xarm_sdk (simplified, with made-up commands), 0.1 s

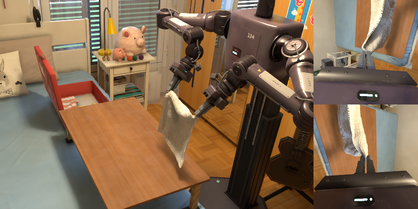R 422 -120 1080, 63 13 -76, 77 -1 64, 5. L 426 112 1080, 62 -22 -75, -77 1 -64, 3. Base. Camera 1163 994 1751, -45 -74 -49, -87 49 6
right.set_servo_cartesian([421.7, -119.9, 1079.7, 140.2, -6.2, 94.3])
right.set_gripper_position(40)
left.set_servo_cartesian([426.3, 111.7, 1080.5, -139.6, -9.2, -98.5])
left.set_gripper_position(20)
base.move(0.0, 0.0, 0.0)

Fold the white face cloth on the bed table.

right.set_servo_cartesian([421.8, -119.9, 1079.7, 140.1, -6.3, 94.3])
right.set_gripper_position(52)
left.set_servo_cartesian([426.2, 111.7, 1080.6, -139.5, -9.2, -98.6])
left.set_gripper_position(0)
base.move(0.0, 0.1, 0.0)
